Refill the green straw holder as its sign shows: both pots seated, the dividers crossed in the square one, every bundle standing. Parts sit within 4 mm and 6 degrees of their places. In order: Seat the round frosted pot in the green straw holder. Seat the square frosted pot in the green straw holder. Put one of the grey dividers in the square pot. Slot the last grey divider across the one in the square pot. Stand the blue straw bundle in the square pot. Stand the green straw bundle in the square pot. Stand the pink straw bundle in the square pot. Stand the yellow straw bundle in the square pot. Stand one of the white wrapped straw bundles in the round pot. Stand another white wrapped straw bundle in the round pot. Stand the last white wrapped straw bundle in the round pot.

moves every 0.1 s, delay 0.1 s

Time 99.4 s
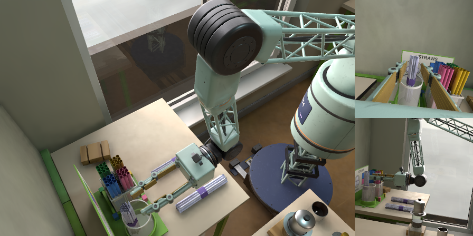C552 R473706330418509444444499582053e524584368

R508508520514501485500
R505510523515502484500
R503512525515502484500
R502512525515502483500
R502512527515502483500
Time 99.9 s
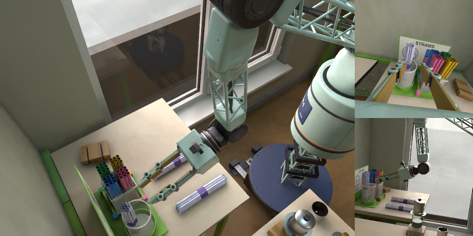C552 R476711341422541452445493583053e531561376

R501513526515502483500
R501513527515503483500
R500513527514503482500
R501513528514503481500
R501514529513502481500
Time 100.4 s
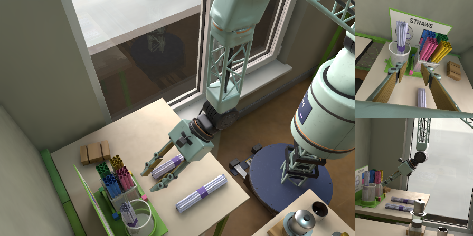C552 R477718355437570467445489583053e539543385

R501514527512502481500
R500514527512502481500
R501515525512502481500
R501517525511502481500
R501520523510502481500
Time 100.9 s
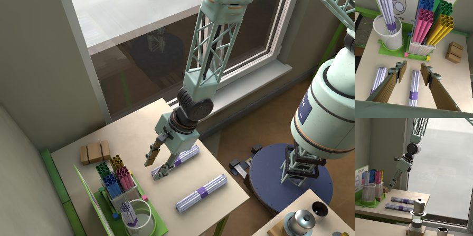C552 R477726369462591484443490582053e542536393

R500522520509502481500
R500523516508501481500
R499522515506501482500
R500520509505501486500
R501515503504500490500
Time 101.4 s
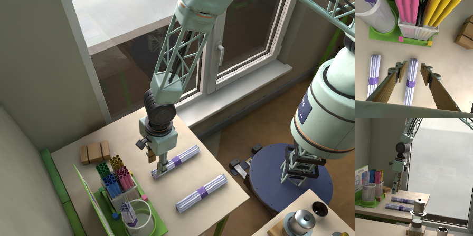C552 R477736378493600497443498582053e534545395

R501508500
R501503500501500499500
hold
hold
R499508500500500500495
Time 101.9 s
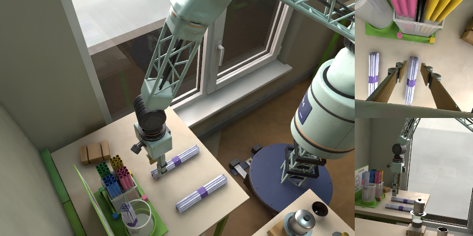C552 R478739378500600500443500582053e530550394

R499514500
R500519500
R501518500
R501517500
R500516500
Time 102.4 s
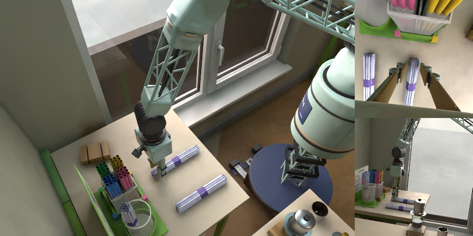C552 R478748378500600500443500582048e527557393

R500510500
hold
hold
R500499500500500500485
hold
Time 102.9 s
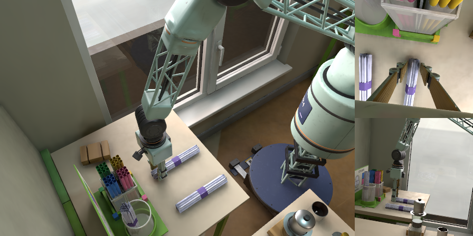C552 R478750378500600500443500582048e526559393

hold
hold
hold
R500500500500500500493
R500500500500500500504
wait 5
R500486500
R500471500499500501500
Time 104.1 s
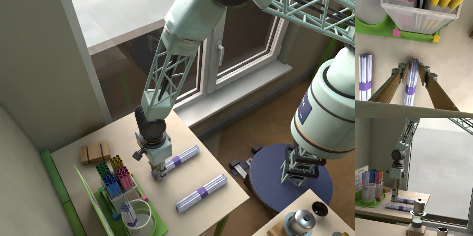C552 R478750378500600500443500582037e526559393

R501459500498500505500
R500458500497501510500
R500457499496501515500
R499456498494501518500
R499458496493500518500
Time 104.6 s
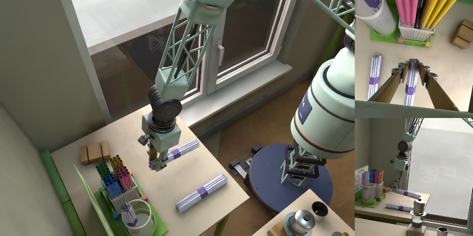C552 R477729378482598495444494583037e537541396

R499458495493500518500
R499458492492500518500
R500458489492500518500
R499459487491500517500
R499459485490500517500
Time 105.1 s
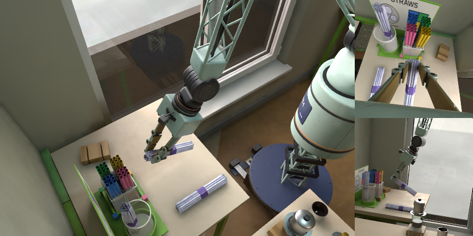C552 R477707374452586483448488584037e551523400

R498461482489499518500
R498462479489498518500
R498464475488497518500
R498466472487497517500
R498469469487496517500
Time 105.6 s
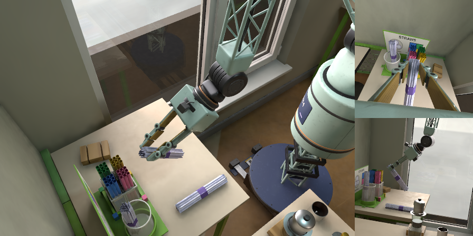C552 R477687364430563468450488586037e558517399

R498471467486496517500
R497473466486496517500
R495475465485495517500
R492478465485495516500
R490481467484495516500
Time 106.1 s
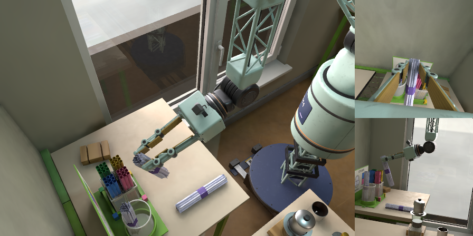C552 R476672347419534453448493585037e553524392

R487486468485496516500
R485491472486496516500
R485498480489497513500
R487502488491498509500
R493503494
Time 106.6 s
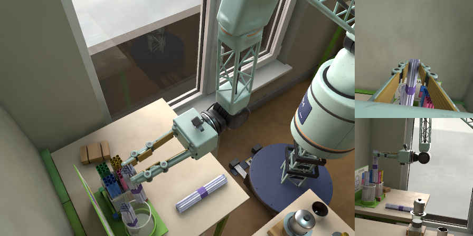C552 R469666334417504444444499583037e541542382

hold
hold
R499501500500500500500
hold
hold
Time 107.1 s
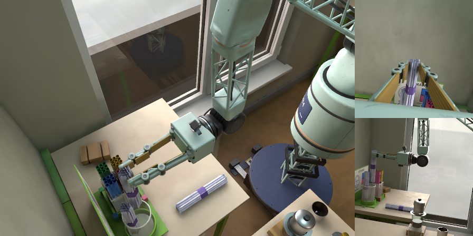C552 R468666333418500443443500582037e537548381

R499509500
R499517500
R499522499
R500523499
R501529500
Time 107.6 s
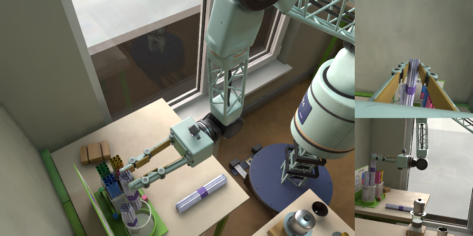C552 R468673333418500443443500582037e534554379

R500536500
R500541500
R500542500
R500541501
R500538501
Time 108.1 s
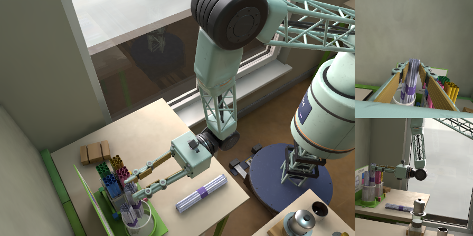C552 R468694333418499443443500582037e523577375

R500530500
R500521500
R500514500
R500511500
R501506500
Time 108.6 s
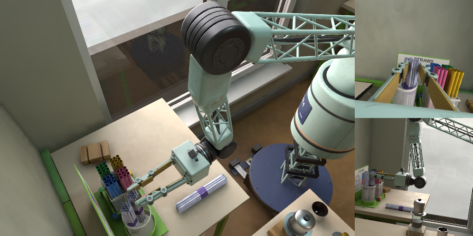C552 R468705333418500443443500582037e520588373

hold
hold
R500502500
R500500500500500500500
hold
hold
hold
R500500500500500500515
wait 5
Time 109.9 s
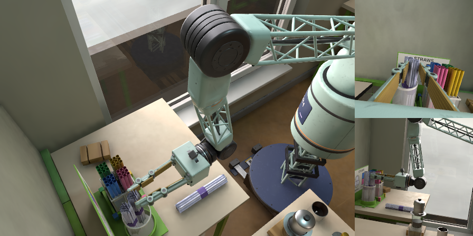C552 R468705333418499443443500582037e520589373

hold
hold
hold
R509501506501500499500
R519502513
